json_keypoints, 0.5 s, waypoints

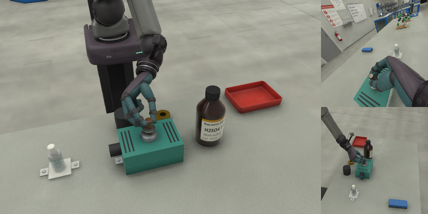R 569 22 122, 79 17 -59, 22 -98 0, 12, tips 14 31 125, 24 58 126, 6 58 125, -10 40 57, -21 41 52. Camera 1085 -68 587, -76 19 -63, 26 96 -3
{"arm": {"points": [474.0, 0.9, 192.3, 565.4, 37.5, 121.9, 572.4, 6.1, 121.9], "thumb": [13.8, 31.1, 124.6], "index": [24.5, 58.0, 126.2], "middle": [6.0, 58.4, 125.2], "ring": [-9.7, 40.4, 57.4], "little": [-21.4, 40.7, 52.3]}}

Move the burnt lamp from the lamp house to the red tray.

{"arm": {"points": [470.5, 31.3, 296.2, 556.6, 62.2, 217.9, 562.7, 43.2, 219.6], "thumb": [16.8, 45.1, 120.6], "index": [22.3, 49.0, 123.4], "middle": [6.0, 53.4, 122.2], "ring": [-10.4, 42.7, 55.6], "little": [-21.4, 41.6, 51.0]}}
